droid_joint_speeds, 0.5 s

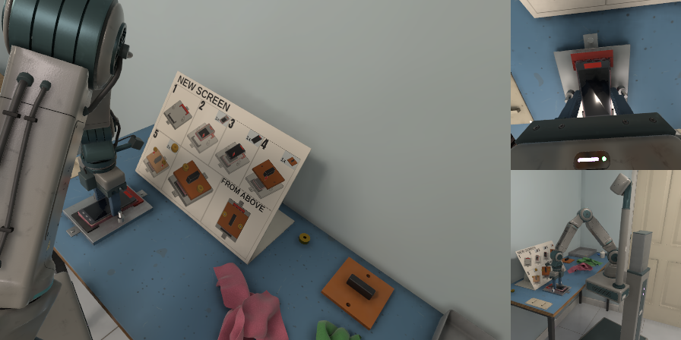R joints -36 34 27 117 -27 35 -112, 294 380 33, 0 0 -100, 24 -97 0, 55. Torso joints 476. Camera 171 -240 673, 52 56 -64, 80 -57 15

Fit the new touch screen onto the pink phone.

[-0.03, -0.02, -0.04, 0.00, 0.05, 0.00, -0.03, 0.37, 0.001]
